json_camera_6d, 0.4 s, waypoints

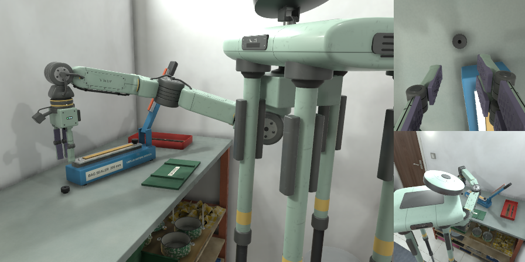R -399 72 1003, 0 97 25, -71 -17 68, 40. Base. Camera 436, 1 -97 -24
{"arm": {"position": [-0.399, 0.072, 1.003], "rotation": [-0.703, 0.176, -0.689, -0.711, -0.170, 0.682], "gripper": 0.040}, "base": [0.000, 0.000, 0.000]}

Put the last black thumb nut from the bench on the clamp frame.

{"arm": {"position": [-0.413, 0.126, 1.003], "rotation": [-0.597, 0.193, -0.779, -0.802, -0.150, 0.578], "gripper": 0.040}, "base": [0.000, 0.000, 0.000]}
